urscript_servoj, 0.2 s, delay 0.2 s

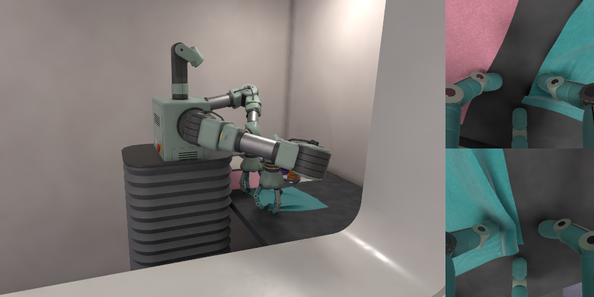R joints 78 53 -95 141 -139 104 28, 320 -215 895, 0 1 -100, -88 -47 -1, 51, tips 0 -35 147, 29 16 146, -28 16 146. L joints 104 2 -121 122 -113 67 62, 326 -17 895, 0 0 -100, 80 -60 0, 46, tips 0 31 147, 27 -15 147, -27 -16 147. Torso joints 389. Base. Camera -227 -1183 1396, 33 91 -24, 94 -34 1
servoj([1.3570, 0.9274, -1.6614, 2.4537, -2.4316, 1.8133, 0.4830]) # right
rq_move(164) # right
set_thumb([0.000, -0.035, 0.147]) # right
set_index([0.029, 0.016, 0.146]) # right
set_middle([-0.028, 0.016, 0.146]) # right
servoj([1.8095, 0.0380, -2.1073, 2.1249, -1.9680, 1.1778, 1.0835]) # left
rq_move(172) # left
set_thumb([0.000, 0.031, 0.147]) # left
set_index([0.027, -0.015, 0.147]) # left
set_middle([-0.027, -0.016, 0.147]) # left
set_torso([0.389])
set_base([0.000, 0.000, 0.0000])

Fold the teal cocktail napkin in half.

servoj([1.3512, 0.9366, -1.6668, 2.4618, -2.4340, 1.8133, 0.4833]) # right
rq_move(166) # right
set_thumb([0.000, -0.031, 0.146]) # right
set_index([0.029, 0.017, 0.146]) # right
set_middle([-0.028, 0.017, 0.146]) # right
servoj([1.8068, 0.0377, -2.1091, 2.1346, -1.9777, 1.1787, 1.0964]) # left
set_index([0.027, -0.016, 0.147]) # left
set_base([0.000, 0.000, -0.0003])
